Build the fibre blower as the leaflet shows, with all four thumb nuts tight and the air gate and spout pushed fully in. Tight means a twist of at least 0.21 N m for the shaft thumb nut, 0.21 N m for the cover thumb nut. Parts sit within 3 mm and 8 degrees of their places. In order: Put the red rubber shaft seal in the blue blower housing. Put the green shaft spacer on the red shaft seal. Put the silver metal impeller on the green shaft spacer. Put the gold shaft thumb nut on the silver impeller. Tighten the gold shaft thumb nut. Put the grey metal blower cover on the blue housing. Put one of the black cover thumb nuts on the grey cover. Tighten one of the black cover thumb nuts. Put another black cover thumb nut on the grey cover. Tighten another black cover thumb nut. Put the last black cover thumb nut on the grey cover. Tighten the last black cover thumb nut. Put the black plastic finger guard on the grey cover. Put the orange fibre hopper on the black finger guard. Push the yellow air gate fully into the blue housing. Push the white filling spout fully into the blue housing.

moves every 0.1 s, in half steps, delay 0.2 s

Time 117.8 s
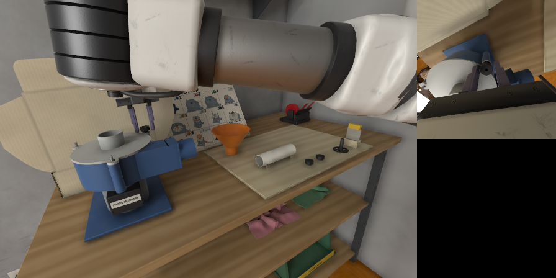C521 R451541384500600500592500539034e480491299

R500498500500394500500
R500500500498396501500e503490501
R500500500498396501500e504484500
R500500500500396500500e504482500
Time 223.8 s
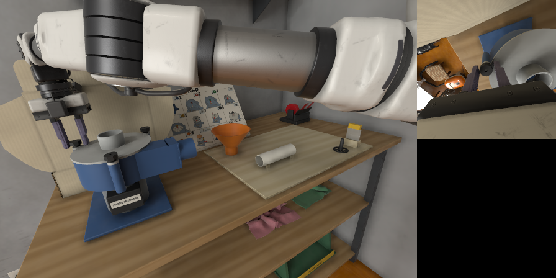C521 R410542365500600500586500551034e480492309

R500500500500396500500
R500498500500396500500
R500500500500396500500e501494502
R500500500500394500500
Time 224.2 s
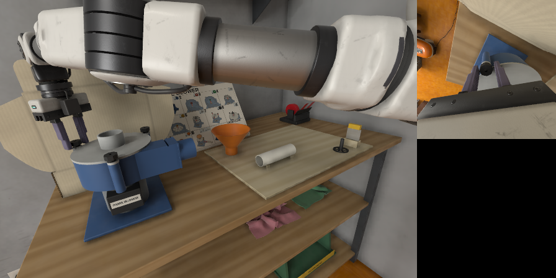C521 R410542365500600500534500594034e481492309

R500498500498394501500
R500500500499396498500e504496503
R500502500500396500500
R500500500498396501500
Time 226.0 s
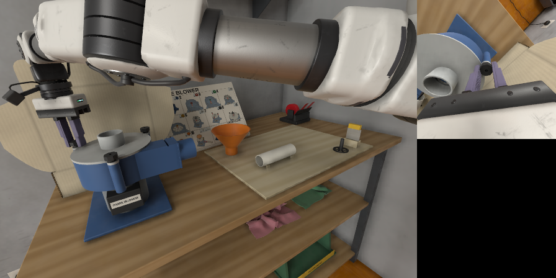C521 R410542365500600500401500517025e481489310

R502500499500602500500e498502501
R502500499500606500500
R502500499502606499500
R502500499502606499500e497502499
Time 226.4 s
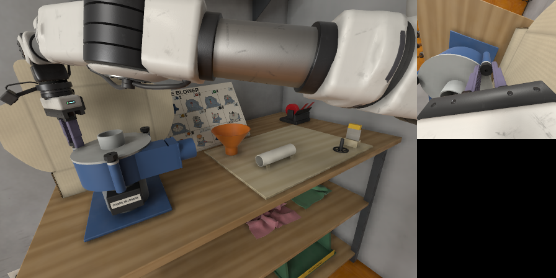C521 R410542365500600500422500563025e481490309

R502500499502606499500
R503500501502606499500
R503500501502606499500
R503500501501606497500e500504504
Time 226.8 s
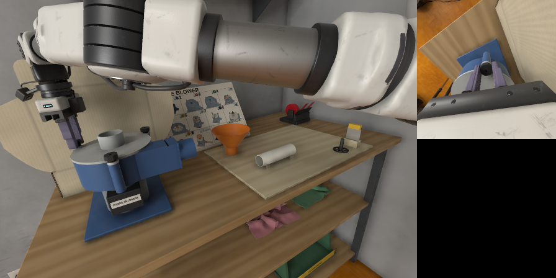C521 R410542365500600500489500599025e481491309

R503500501501606497500
R501500502502606499500
R503500501502604499500e499498498
R503500501502604499500
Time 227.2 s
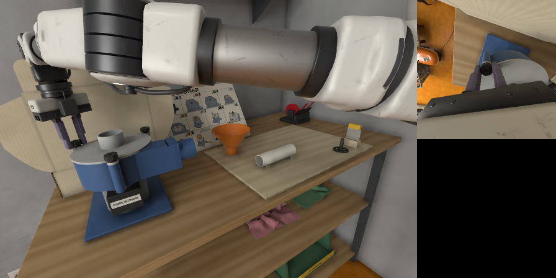C521 R410542365500600500563500578025e480492309

R503500501501606497500
R503500501501606497500
R503500501501604497500e501502502
R503500501501604497500
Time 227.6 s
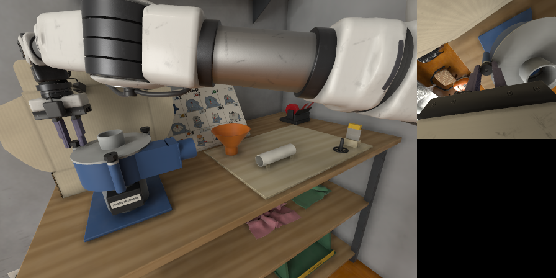C521 R410542365499600500599501510025e480493309

R503500501501606497500
R503500501501606497500e501502502
R503500501501606497500
R503500501501604497500
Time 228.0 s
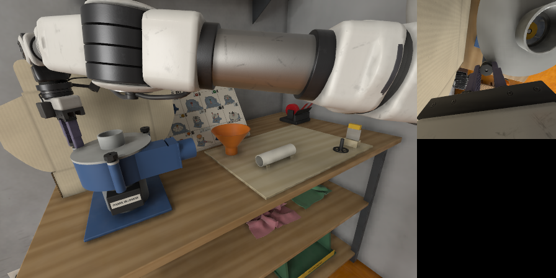C521 R410542365499600500578501437025e480494309

R503500501501604497500e500502504
R503500501501598497500
R503500501499562498500
R503500501499522498500
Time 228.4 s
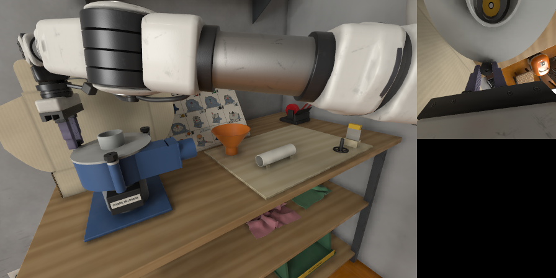C521 R409542365499600500511500401025e480494309

hold
hold
R503500501499500498510
R503500501499500498509
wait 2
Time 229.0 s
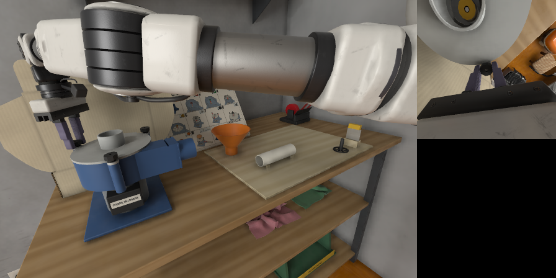C521 R409542365499600500483500402025e480494309

hold
hold
R500500500500476500500
R500500500500434500500
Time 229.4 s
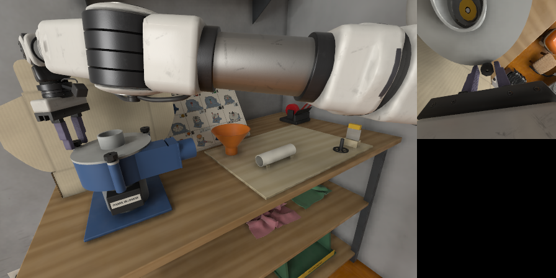C521 R410542365500600500483500402034e480494309

R500500500500406500500e502494499
R500500500500396500500
R500500500500396500500
R500500500500396500500e500496500
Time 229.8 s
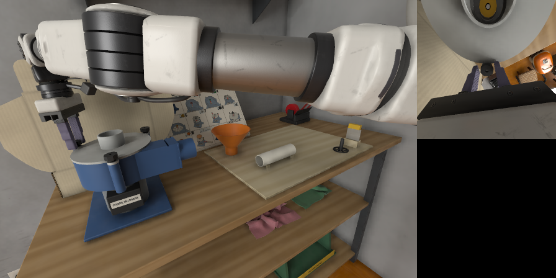C521 R410542365500600500524500403034e480494309

R499500498497394499500
R500500500498394501500
R503502501500396500500e500494496
R500500500500396500500
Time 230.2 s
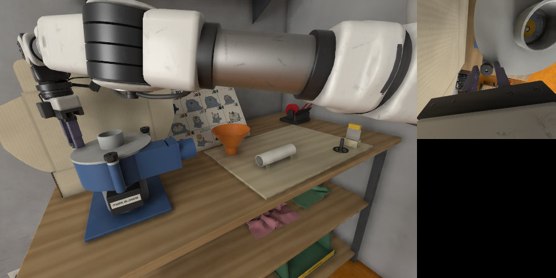C521 R410542365500600500586500449034e480493309

R499498498500396500500
R500500500500396500500
R500500500500396500500e500494500
R500500500497394499500
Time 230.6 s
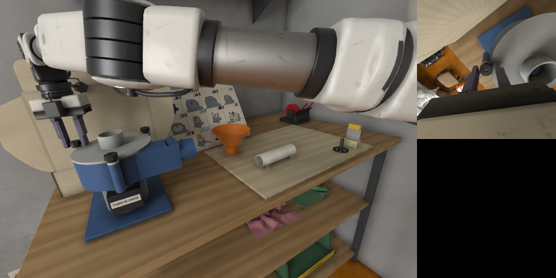C521 R410542365500600500597500524034e480493309

R500500500497394499500
R500502500500396500500e500494500
R500500500500396500500
R502498499500396500500
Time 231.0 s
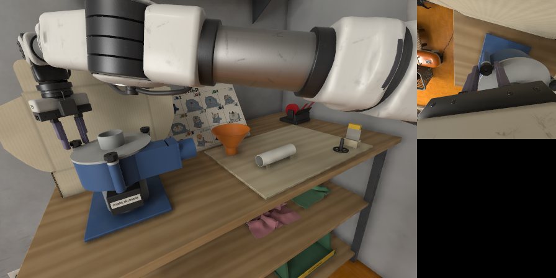C521 R410542365500600499551500586034e481492310

R501500502500396500500
R500502500498396501500e502492499
R500500500498396501500
R500498500500394500500
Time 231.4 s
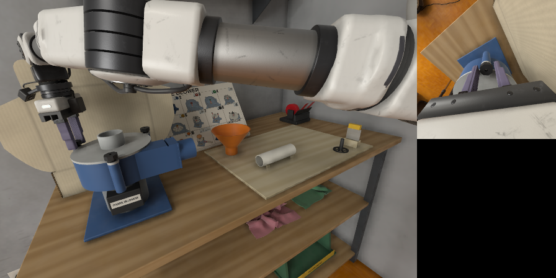C521 R410542365500600500476500597034e481492309

R500500500500394500500
R500502500500396500500e502492499
R500502500500420500500
R500498500500460500500
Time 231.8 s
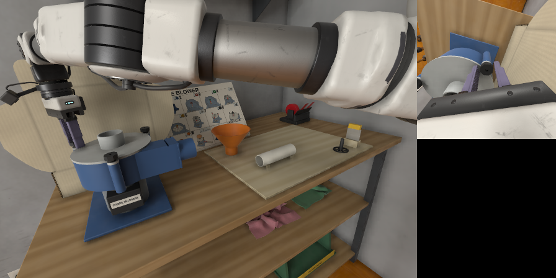C521 R410542365500600500414500551034e481491309

hold
hold
R500500500500500500466
hold
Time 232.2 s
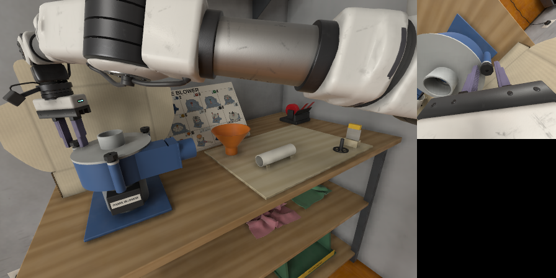C521 R410542365500600500401500517034e481490310

hold
hold
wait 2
R502500499500524500500
R502500499500564500500
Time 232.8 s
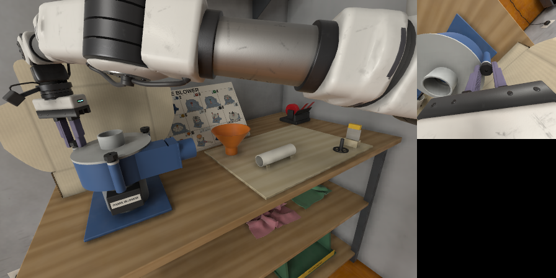C521 R410542365500600500401500517025e481490309

R502500499500592500500
R502500499500602500500e498500501
R502500499500602500500
R502500499500602500500
